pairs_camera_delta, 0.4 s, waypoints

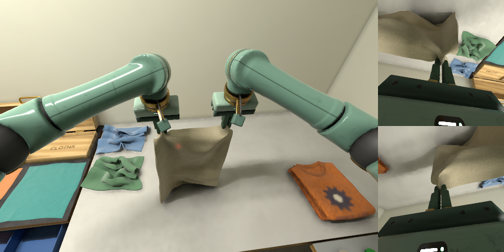R 116 -6 560, -4 57 82, -99 6 -9, 4. L -83 10 546, -1 58 82, -100 7 -6, 7. Base. Head -6 40. Camera 1471, 0 -76 -65

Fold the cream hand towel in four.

R: position x=+6 y=+51 z=-10 rotation rx=-0.1 ry=+0.7 rz=-0.5 grip=-3 | L: position x=+0 y=+53 z=-10 rotation rx=-0.4 ry=-0.5 rz=+0.5 grip=+1 | base forward=+0 left=+0 turn_left=+0.0
